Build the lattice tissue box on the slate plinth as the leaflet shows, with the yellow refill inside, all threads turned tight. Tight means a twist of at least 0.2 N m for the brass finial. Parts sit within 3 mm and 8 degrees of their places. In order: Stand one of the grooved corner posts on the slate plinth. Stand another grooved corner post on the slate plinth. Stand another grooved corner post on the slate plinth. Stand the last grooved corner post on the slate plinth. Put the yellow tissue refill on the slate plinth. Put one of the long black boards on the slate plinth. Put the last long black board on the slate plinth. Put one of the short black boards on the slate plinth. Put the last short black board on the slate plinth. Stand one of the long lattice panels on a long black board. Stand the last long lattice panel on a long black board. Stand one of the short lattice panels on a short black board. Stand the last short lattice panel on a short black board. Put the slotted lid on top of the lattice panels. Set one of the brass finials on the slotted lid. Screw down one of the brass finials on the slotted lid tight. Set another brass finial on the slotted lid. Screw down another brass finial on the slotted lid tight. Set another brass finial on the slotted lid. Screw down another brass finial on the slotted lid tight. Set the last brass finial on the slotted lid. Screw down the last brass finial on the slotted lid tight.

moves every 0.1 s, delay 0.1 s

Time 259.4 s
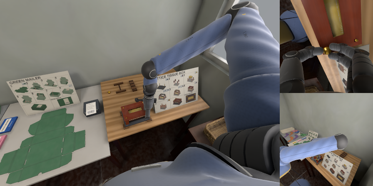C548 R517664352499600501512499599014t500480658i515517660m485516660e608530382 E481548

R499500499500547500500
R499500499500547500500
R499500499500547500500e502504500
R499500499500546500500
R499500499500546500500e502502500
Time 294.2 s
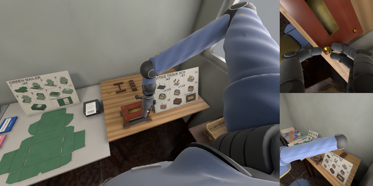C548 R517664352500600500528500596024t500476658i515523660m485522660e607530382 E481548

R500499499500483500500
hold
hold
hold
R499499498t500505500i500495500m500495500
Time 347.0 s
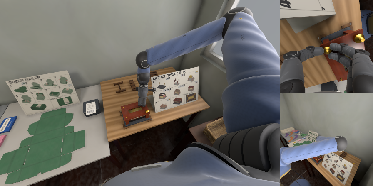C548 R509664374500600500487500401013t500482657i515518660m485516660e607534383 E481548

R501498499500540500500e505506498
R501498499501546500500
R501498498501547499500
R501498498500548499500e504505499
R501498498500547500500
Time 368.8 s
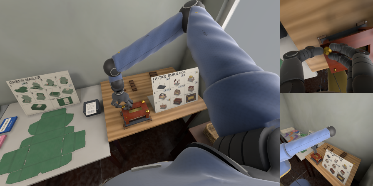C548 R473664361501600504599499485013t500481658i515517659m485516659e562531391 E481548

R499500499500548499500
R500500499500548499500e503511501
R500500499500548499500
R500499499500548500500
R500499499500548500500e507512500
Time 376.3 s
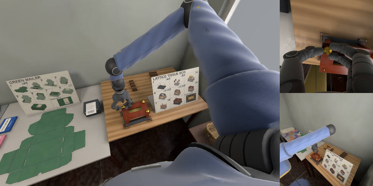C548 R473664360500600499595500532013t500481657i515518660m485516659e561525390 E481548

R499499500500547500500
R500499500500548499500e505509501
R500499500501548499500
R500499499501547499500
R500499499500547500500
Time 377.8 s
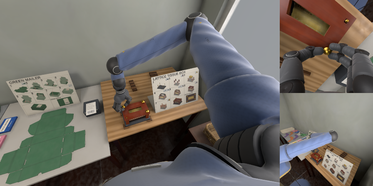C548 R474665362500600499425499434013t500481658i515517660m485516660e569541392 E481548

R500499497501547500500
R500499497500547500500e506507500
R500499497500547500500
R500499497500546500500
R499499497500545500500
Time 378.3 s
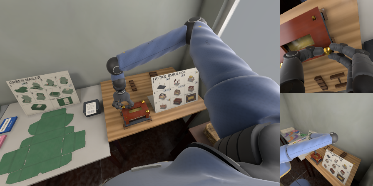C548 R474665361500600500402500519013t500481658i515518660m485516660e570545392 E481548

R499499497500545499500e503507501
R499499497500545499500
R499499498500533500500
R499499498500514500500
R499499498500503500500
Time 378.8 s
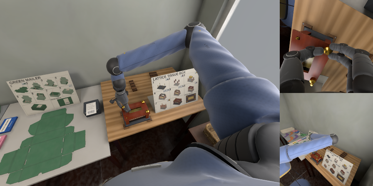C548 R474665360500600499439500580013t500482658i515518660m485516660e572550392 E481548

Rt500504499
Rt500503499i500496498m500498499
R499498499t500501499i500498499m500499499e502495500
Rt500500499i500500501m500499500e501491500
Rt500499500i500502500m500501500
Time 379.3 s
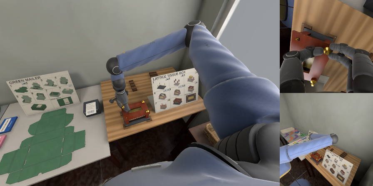C548 R474664360500600499440500580014t500481658i515518660m485516659e571548392 E481548

Rt500497500i500503500m500503500
Rt500496500i500504499m500504500
hold
R500498498t500499500m500502500
Rm500502500e502496500
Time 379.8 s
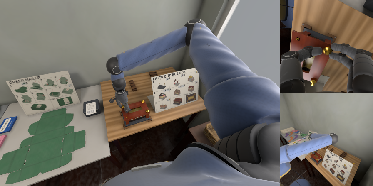C548 R474664360500600499440500580022t500477658i515522660m485520660e571547392 E481548

R499499499501490500500t500500501m500502500e498486500
R499498500501474500500
R500498500500464500500e500492499
R501498500500460500500
R500498500500457500500e502492500
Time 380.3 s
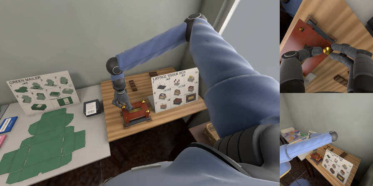C548 R474664361500600500413500549023t500476659i515523660m485522660e569541392 E481548

R499497500500455500500
R499498500500455500500e499492499
R499500500500454500500
R498498500500455500500e501493500
R498498500500455500500
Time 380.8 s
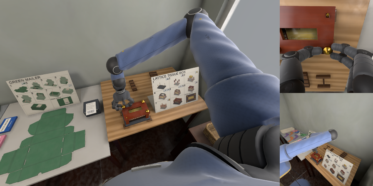C548 R474664361500600500407500464023t500476659i515523660m485522660e568537392 E481548

R499499499500454500500e497492499
R499499499500455500500
R498498499500456501500
R498499499500455501500e503501500
R498499499500454500500
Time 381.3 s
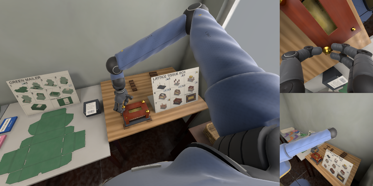C548 R473664362500600500467499406023t500476659i515523660m485522660e566533392 E481548

R498499499501453500500
R498498498501453500500
R498498497500453500500e497491499
R499499497500453500500
R499499498500452500500e498491499
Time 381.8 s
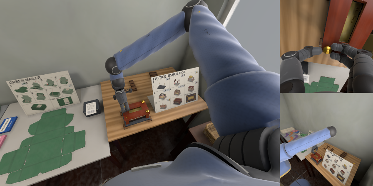C548 R473664361500600500554500416023t500476659i515523660m485522660e564529391 E481548

R499499498500452501500
R500499497500453500500e498492499
R500499497500453500500
R499498498500453501500e496489497
R500499498500453500500
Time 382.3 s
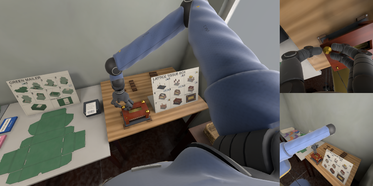C548 R472664361500600500600500493023t500477659i515523660m485522660e561524390 E481548

R500498497500453500500
R500498498500453500500
R500499498500452501500e498490498
R500499498500452501500
R501498498500453500500
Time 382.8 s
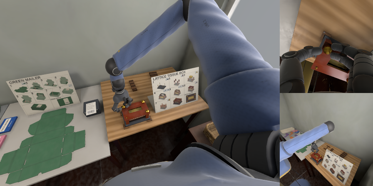C548 R473664360500600500566500575023t500477659i515523660m485522660e558518389 E481548

R501498498500453500500e496491497
R501499499500452500500
R500499499500460500500
R500499499500479500500
hold
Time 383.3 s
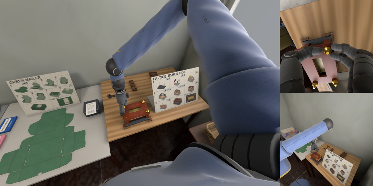C548 R473664360500600500491500600023t500477659i515523660m485522660e555512387 E481548

R500499499
R500498499500500500500
hold
hold
R499500499t500505500i500496500m500495500
R500501499
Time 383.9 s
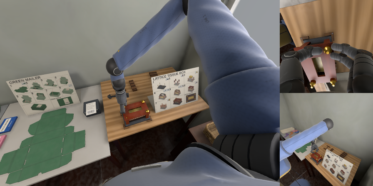C548 R474664360500600500489500599023t500477659i515523660m485522660e555512387 E481548

R500501499t500505500i500496500m500495500
R500500499t500498500i500501500m500495500
Ri500501500m500499500
R500499499501503500500t500501498i500498499m500499499e501500500
R499499498501520500500t500505497i500495498m500498498e502503501
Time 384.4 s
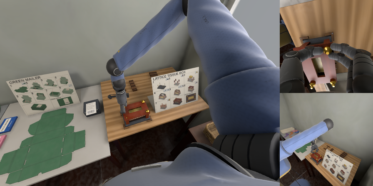C548 R474664360500600500489500599017t500479659i515521660m485516660e555513387 E481548

R498499498500539500500t500504498i500496499
R498499499500547500500t500502499m500499499
R498499499500547500500m500498499e506512503
R498499499500547500500t500503499
R498499500500548500500t500504499i500497499m500497499
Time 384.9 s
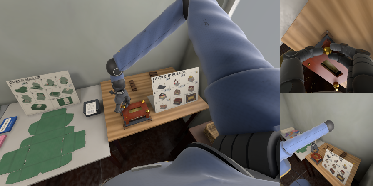C548 R473665360500600500553500585014t500480658i515519660m485516659e557517389 E481548

R498499500500548500500t500505498i500496498e508513503
R499499500500548499500
R499499500500548499500t500506498i500495498m500496499e505510502
R500499501501547500500
R500499500501547500500
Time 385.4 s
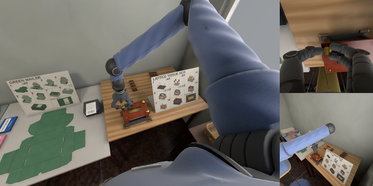C548 R473665361500600500600500508013t500481658i515518659m485515659e560523390 E481548

R500499500500548500500e507512502
R500499501500548500500
R501499500500548500500
R501499500500548500500e507511501
R501499500500547499500
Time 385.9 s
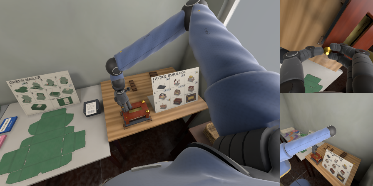C548 R473665361499600500567501425013t500481658i515518660m485515660e564529391 E481548

R501499500500547500500
R502499499500547500500e508510501
R502499499500547500500
R502499499500548500500
R502499498500548500500e508510501
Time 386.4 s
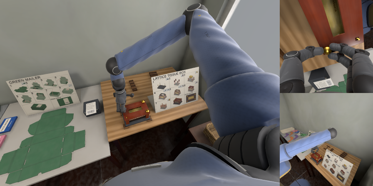C548 R473664362500600500482500402013t500481658i515518660m485515660e566534392 E481548

R501499498499547500500
R501499498499546500500e506509500
R501499497500546500500
R501499497500546500500
R501499497500546500500e505510500
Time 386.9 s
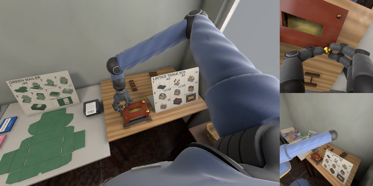C548 R474664362500600500411500454013t500482658i515518660m485515660e569539392 E481548

R500499497500545500500
R500499497500545500500e504508500
R500499497500546500500
R499499497500546500500
R499499497500545500500e504509500
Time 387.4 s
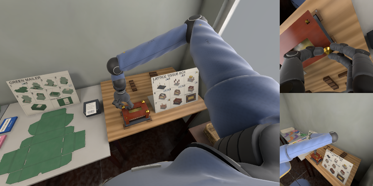C548 R474665361500600500408500540013t500482658i515519660m485516660e570544392 E481548

R499499498500536500500
R499499498500518500500
hold
hold
Rt500504498i500495498m500496498
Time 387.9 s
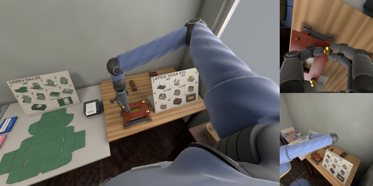C548 R474665361499600500439500579013t500482658i515518660m485515660e571546392 E481548

Rt500501499i500498499m500498499e501494500
R499498499t500499500i500501500m500501500
Rt500498500i500502500m500502500e499494499
Rt500497500i500503500m500504500
Rt500496500i500504500m500504500
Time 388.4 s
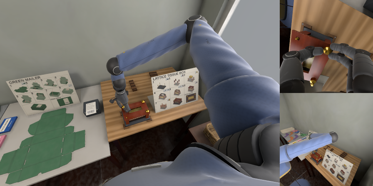C548 R474664361500600500439500579016t500480658i515520660m485517660e570542392 E481548

hold
Ri500501500m500503500
R500499498500499500500
R500499499500486500500m500502500e497488499
R500498500500470500500
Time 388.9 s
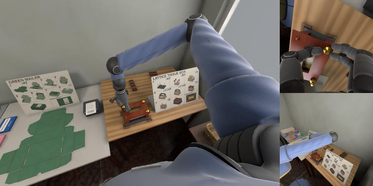C548 R474664360499600500436500577023t500476658i515523660m485521660e570542392 E481548

R499497500500463500500
R500499499500459500500e499493499
R500498500500456500500
R499497500500455500500
R499498500501455500500e498492499
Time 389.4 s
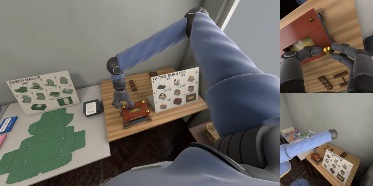C548 R474664361500600500401500511024t500476658i515523660m485522660e568536392 E481548

R499499500501455500500
R498499499500455500500e497492499
R499499500500456500500e502499500
R498498500500456500500
R499499499500454500500
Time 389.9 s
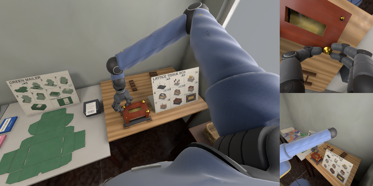C548 R474664362500600500428500431024t500476658i515523660m485522660e566532391 E481548

R498499499500453500500
R498499498500452500500e496493499
R498498498500452500500
R498498498500453500500e497491499
R498499498500453501500
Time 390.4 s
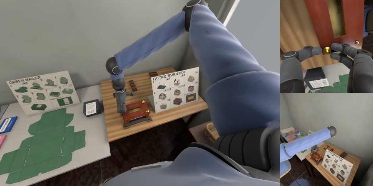C548 R473664362500600500511500401024t500476658i515523660m485522660e564529391 E481548

R499499498501453501500e497491498
R499499498501452500500
R498498498500452500500
R499499498500453500500e496490498
R500499497500453500500
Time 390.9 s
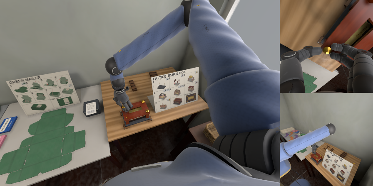C548 R473664361500600500586500448024t500476658i515523660m485522660e561523390 E481548

R500498497500453500500
R500498498500452500500e497491498
R500499498500452500500
R500499498500453500500e497490498
R500498498500453501500
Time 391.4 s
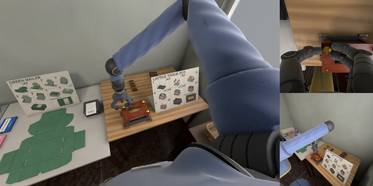C548 R473664361500600500593500537024t500476658i515523660m485522660e557517389 E481548

R500498497500452500500e498490498
R501499497500452500500
R501499499500453500500e496489497
R501499499500453500500
R500498498500453500500
